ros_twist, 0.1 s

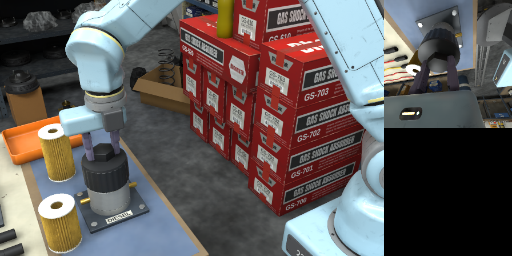R 442 -303 131, 0 0 -100, -100 6 0, 35. Base. Camera 602 270 524, -42 -74 -52, -87 50 0

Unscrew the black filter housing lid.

twist: {linear: {x: 0.008, y: -0.030, z: 0.001}, angular: {x: 0.00, y: 0.00, z: 1.54}}
gripper: {position: 0.000}
cmd_vel: {linear: {x: 0.000, y: 0.000}, angular: {z: 0.00}}
